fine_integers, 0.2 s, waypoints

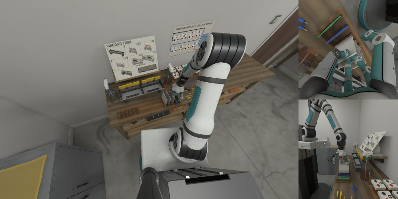R 504 -92 134, -2 11 -99, -24 96 11, 4, tips 0 -6 146, 58 -19 146, 7 9 147, -7 9 147, -59 -19 146. Base. Head -5 58. Camera 11 180 892, 52 -5 -85, -9 -100 0
50374,-9193,13397,3776,-31038,-1765,357,0,-647,14602,5819,-1865,14643,656,926,14677,-671,939,14660,-5859,-1865,14647,0,0,0,-881,10159

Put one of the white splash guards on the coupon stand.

50466,-9154,16421,3790,-31033,-1763,0,0,79,14169,5759,-1853,14666,310,357,14364,-306,408,14351,-5797,-1880,14659,0,-1,0,-874,10157
